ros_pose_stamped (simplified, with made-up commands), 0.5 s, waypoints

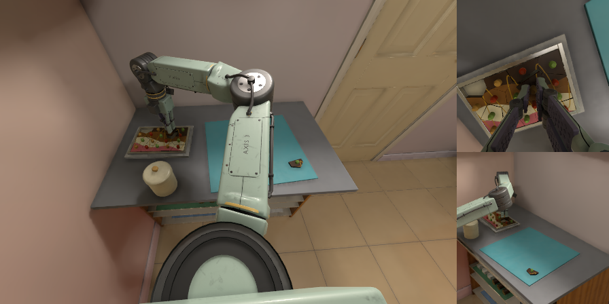R 775 211 69, 0 0 -100, -41 -91 0, 11. Base. Camera 232 -5 540, 63 -4 -77, -7 -100 0
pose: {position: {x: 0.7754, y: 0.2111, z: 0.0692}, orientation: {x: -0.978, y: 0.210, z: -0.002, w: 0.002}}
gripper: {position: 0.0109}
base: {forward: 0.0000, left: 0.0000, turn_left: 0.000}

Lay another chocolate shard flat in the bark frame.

pose: {position: {x: 0.7760, y: 0.2109, z: 0.0555}, orientation: {x: -0.978, y: 0.209, z: -0.001, w: 0.002}}
gripper: {position: 0.0088}
base: {forward: -0.0001, left: 0.0002, turn_left: 0.000}
